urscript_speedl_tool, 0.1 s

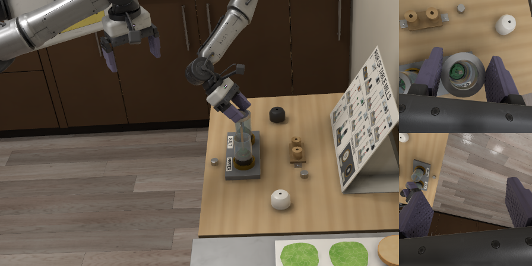R -222 664 1273, 0 100 0, -89 0 -45, 94. L 6 1067 1630, 65 71 -29, -40 0 -91, 54. Base. Camera 2127, -6 57 82, 99 11 0

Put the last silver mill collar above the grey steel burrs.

speedl(in_tool([0.000, 0.000, 0.000, 0.00, 0.00, 0.00]), a=5) # right
rq_move(0) # right
speedl(in_tool([-0.100, -0.007, 0.095, 0.00, 0.00, 0.00]), a=5) # left
rq_move(133) # left
set_base([0.000, 0.000, 0.00])
